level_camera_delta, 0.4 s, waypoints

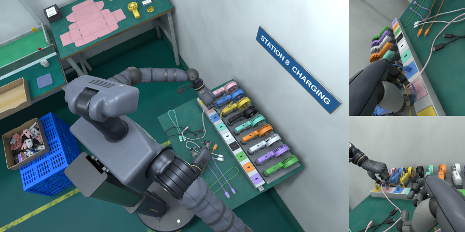R -23 1105 392, -18 57 80, 87 -29 40, 15, tips 18 26 106, 17 68 108, 6 44 74, -10 41 66, -22 39 60. L 41 1151 643, 20 98 7, -49 4 87, 7, tips 15 -31 124, 15 -63 125, 6 -43 73, -10 -40 65, -22 -40 57. Base. Camera 1224, -12 88 45, 99 14 0

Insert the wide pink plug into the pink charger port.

R500500500500500500501t500500501i500500500m500500500r500500499l500500500 L464467472496498509500t500497499i500502499m500500500r500499500l501501502 B500500500
